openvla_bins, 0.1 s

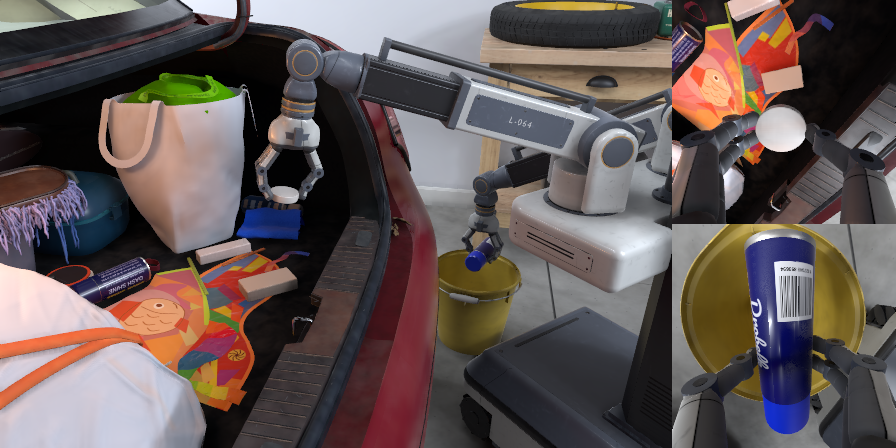R 459 97 1814, 4 90 44, 84 21 -49, 48, tips 0 -32 145, 12 33 146, -12 33 146. L -94 -63 1088, -16 90 40, 96 5 28, 47, tips 0 30 145, 12 -34 146, -12 -34 146. Camera 1193, -2 -90 -43

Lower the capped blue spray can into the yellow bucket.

128 128 128 128 128 128 67 128 128 128 128 128 128 128 128 128 139 112 129 127 136 137 65 128 128 128 128 128 128 128 128 128
